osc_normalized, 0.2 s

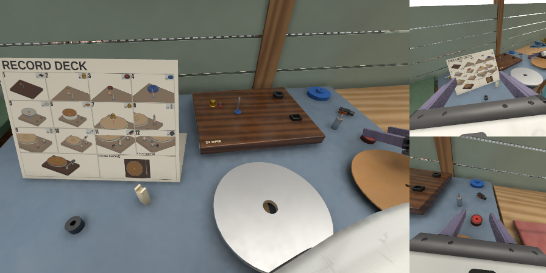R 285 -699 49, 81 -32 -48, -37 -93 0, 70. L 328 280 348, 65 -67 -35, -71 -70 3, 128. Base. Head -26 44. Camera 144 -37 432, 65 -32 -69, -44 -90 0

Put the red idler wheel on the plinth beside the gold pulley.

[0.010, -0.009, -0.034, 0.000, 0.000, 0.000, -0.09, 0.000, 0.000, 0.000, 0.000, 0.000, 0.000, -1.00, 0.000, 0.000, 0.000, 0.000, 0.000]
